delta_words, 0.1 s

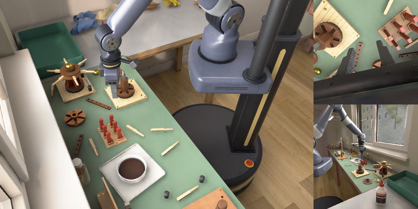R -150 699 754, 0 100 0, 7 0 -100, 45. Base. Camera 833, 0 72 70, 100 -1 0

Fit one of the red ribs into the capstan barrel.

R left 6 down 16 near 30 ccw 9 B500500500
